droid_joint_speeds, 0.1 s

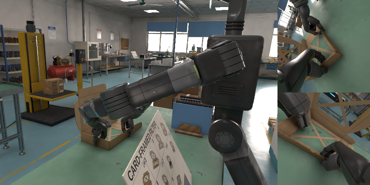R joints 63 26 -100 93 32 -62 93, 455 -52 14, -13 12 -98, 99 -7 -14, 0, tips 16 38 124, 26 49 123, 5 49 122, -10 43 56, -22 42 51. L joints 64 28 -89 62 102 -45 -78, 542 118 23, 25 8 -96, 7 99 10, 19, tips 15 -38 125, 23 -73 126, 7 -71 126, -10 -40 66, -21 -39 59. Torso joints 388. Base. Camera -7 856 502, 40 -89 -23, -91 -41 4

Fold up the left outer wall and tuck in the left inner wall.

[0.00, 0.00, 0.00, 0.00, 0.00, 0.00, 0.00, 1.00, 0.000, 0.000, 0.000, 0.000, 0.000, 0.000, 0.000, 0.000, 0.000, 0.000, 0.000, 0.000, 0.000, 0.000, 0.000, -0.22, 0.08, 0.36, -0.15, 0.42, -0.08, -0.55, 1.00, 0.022, -0.124, -0.092, -0.009, 0.076, -0.031, -0.002, 0.075, -0.032, 0.000, 0.000, -0.010, 0.000, 0.000, 0.000, 0.000, 0.000, 0.000, 0.00]
